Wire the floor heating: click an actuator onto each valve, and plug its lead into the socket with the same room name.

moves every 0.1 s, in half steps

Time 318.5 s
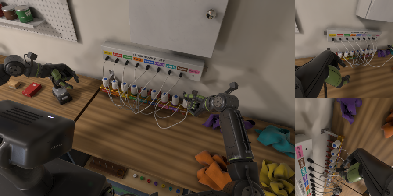C547 R549663404436518575527596500000t512535624i517556626m506545563r490543556l478542551e566648294 L420647413566571475465500406016t515475624i515431625m506456574r490460566l478461560e319641363

R534506586503538525500
R531504578503532520500
R526500569503524514500
R520500559501516508500
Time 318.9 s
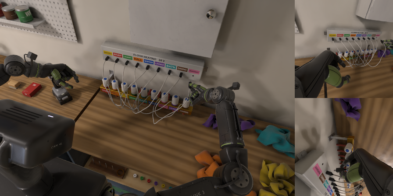C547 R557665422454508589511599497000t512535624i517556626m506545563r490543556l478542551e562649307 L420647413566571475465500406016t515475624i515431625m506456574r490460566l478461560e319641363

R513498542502510506500
R507496525
R503496509
R500496500500502500500
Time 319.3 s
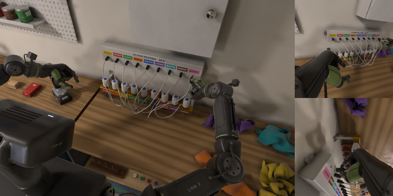C547 R559665429458506591509600497000t512535624i517556626m506545563r490543556l478542551e560649313 L420647413566571475465500406016t515475624i515431625m506456574r490460566l478461560e319641363

hold
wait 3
R499498498
hold
hold
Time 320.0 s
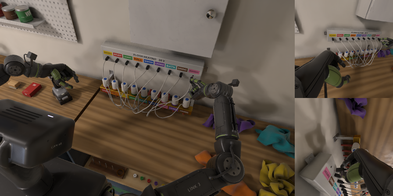C547 R559665429459506591508600497000t512535624i517556626m506545563r490543556l478542551e560649313 L420647413566571475465500406016t515475624i515431625m506456574r490460566l478461560e319641363

R500496500493502503500
R501496502483504506500
R501496504479504508500
R501496504478504508500
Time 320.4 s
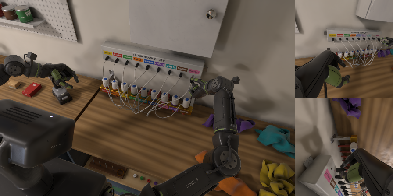C547 R560665430461516591504599485000t512535624i517556626m506545563r490543556l478542551e558647318 L420647413566571475465500406016t515475624i515431625m506456574r490460566l478461560e319641363

R502496506478504508500
R502496506481504507500
R503498501489504504500
Rt508528489
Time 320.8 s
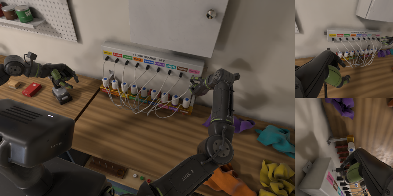C547 R560665431462524589499596473000t512535624i517556626m506545563r490543556l478542551e553643325 L420647413566571475465500406016t515475624i515431625m506456574r490460566l478461560e319641363

hold
R499496496
hold
hold
R500496500
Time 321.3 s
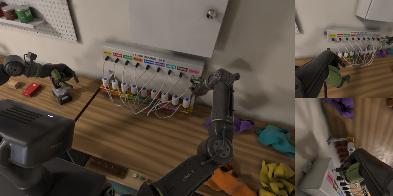C547 R560665431463524589499596473000t513535624i517556626m506545563r490543556l478542551e553643325 L420647413566571475465500406016t515475624i515431625m506456574r490460566l478461560e319641363

hold
R500496500
R501496502
R501496504
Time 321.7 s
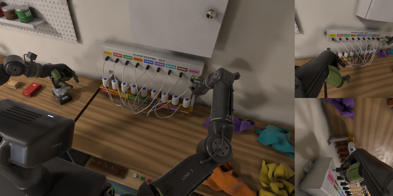C547 R560664432463524589499596473000t513535624i517556626m506545563r490543556l478542551e553642326 L420647413566571475465500406016t515475624i515431625m506456574r490460566l478461560e319641363

R503496503
R501498504
R501498504
R502498506
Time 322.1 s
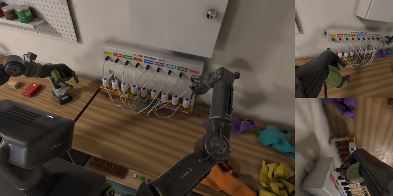C547 R561664433462524589499596473000t512535624i517556626m506545563r490543556l478542551e551642327 L420647413566571475465500406016t515475624i515431625m506456574r490460566l478461560e319641363

R502496506
hold
hold
hold
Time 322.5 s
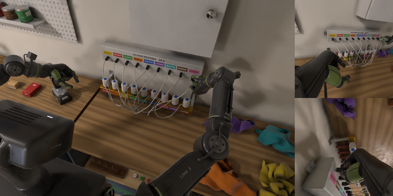C547 R561664433462525589499596473000t512536624i517556626m506545563r490543556l478542551e551642328 L420647413566571475465500406016t515475624i515431625m506456574r490460566l478461560e319641363

R498496505
R499496509
R500496511
R500494511
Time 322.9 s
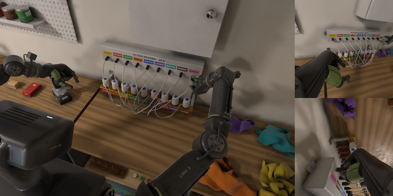C547 R561664434462525589499596473000t511536624i517557626m506545563r490543556l478542551e550641330 L420647413566571475465500406016t515475624i515431625m506456574r490460566l478461560e319641363

R500494513
R499494515
hold
hold
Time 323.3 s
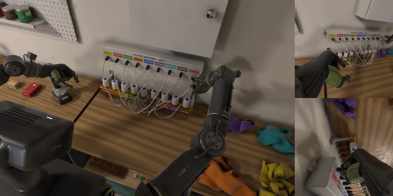C547 R562664434462525589499596473000t511537624i517557626m506545563r490543556l478542551e548641331 L420647413566571475465500406016t515475624i515431625m506456574r490460566l478461560e319641363

hold
R498496505
hold
hold
R498496507
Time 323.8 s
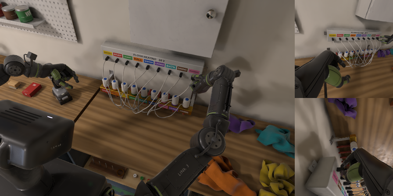C547 R562664435462525589499596473000t511537624i517557626m506545563r490543556l478542551e548641331 L420647413566571475465500406016t515475624i515431625m506456574r490460566l478461560e319641363

hold
R499496509
hold
hold
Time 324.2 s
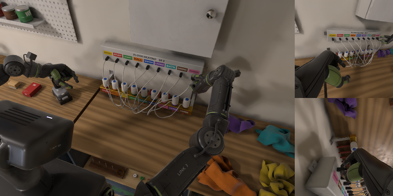C547 R562664435462525589499596473000t511537624i517557626m506545563r490543556l478542551e548640332 L420647413566571475465500406016t515475624i515431625m506456574r490460566l478461560e319641363

hold
R500496504t506513496i502484494
R498498501t501500500i500499500
R497498499t500498500i500502500
R499498498t500496500i500504500
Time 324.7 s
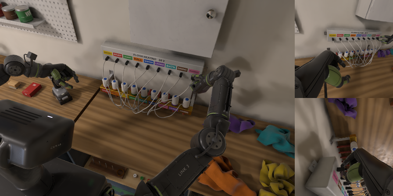C547 R562664435462525589499596473001t511535624i517559627m506545563r490543556l478542551e549641331 L420647413566571475465500406016t515475624i515431625m506456574r490460566l478461560e319641363

R502496489t501490500i499510499m500500502r500499502l500499501
R507492474t503488500i498511498m500497504r500497503l501498505
R513486455502498499500t503493500i498507499m500500505r500498506l500499503e531498457
R514484439503498497500t503498501i499502500m500500506r500499504l501498505
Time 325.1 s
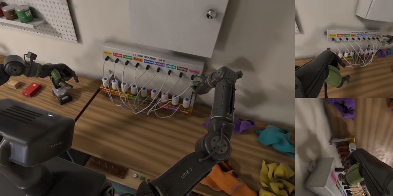C547 R563662431462524589499596474017t513524624i515569625m506543566r490540559l478540554e553641325 L420647413566571475465500406016t515475624i515431625m506456574r490460566l478461560e319641362

R508482423508494493500i500499500m500500506l501499504
R494482410514488491500m500500503r500500502
R479484403520484486500t501501500m500500502r500500502l500500502
R467484399522480479500m500500502r500500502
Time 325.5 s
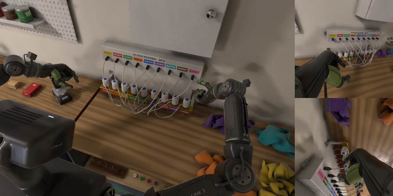C547 R562659413458518589508598484016t515525625i515569625m506544571r490540563l479539558e564644303 L420647413566571475465500406016t515475624i515431625m506456574r490460566l478461560e319641363

R461482401519474476500m500500502r500500502l500500501
R461478406513470472500m500500502r500500502
R462476414507466467500r500500502e504492430
R463474418502462465500e501486444
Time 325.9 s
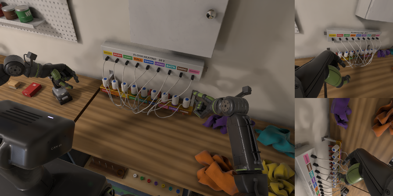C547 R554655392444520580530595498016t515525625i515569625m506543574r490540565l478539559e567645282 L420647413566571475465500406016t515475624i515431625m506456574r490460566l478461560e319641363

R462472420500462466500
R463472422500462466500
R464474426500464466500
R469476433501468470500
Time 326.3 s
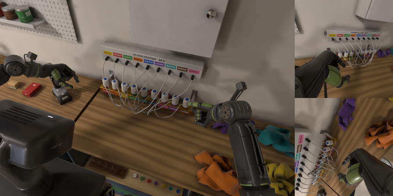C547 R546650375431536563552585509016t515525625i515569625m506543574r490540566l478539559e566643273 L420647413566571475465500406016t515475624i515431625m506456574r490460566l478461560e319641363

R474482448500476477500
R483488466499484485500
R492494484
R496498495499498498500
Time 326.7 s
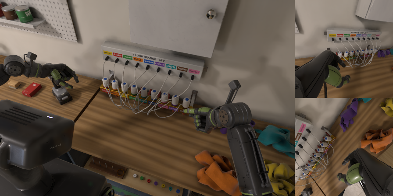C547 R542647366428544554560578516016t515525625i515569625m506543574r490540566l478539559e566643269 L420647413566571475465500406016t515475624i515431625m506456574r490460566l478461560e319641363

hold
hold
R499496498
hold
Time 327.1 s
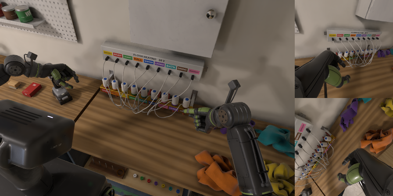C547 R542647366428545553561578516016t515525625i515569625m506543574r490540566l478539559e566643269 L420647413566571475465500406016t515475624i515431625m506456574r490460566l478461560e319641363

hold
hold
hold
hold
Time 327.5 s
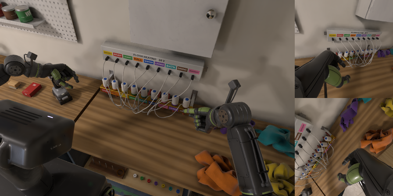C547 R542647366428545554561578516016t515525625i515569625m506543574r490540566l478539559e566643269 L420647413566571475465500406016t515475624i515431625m506456574r490460566l478461560e319641363

done
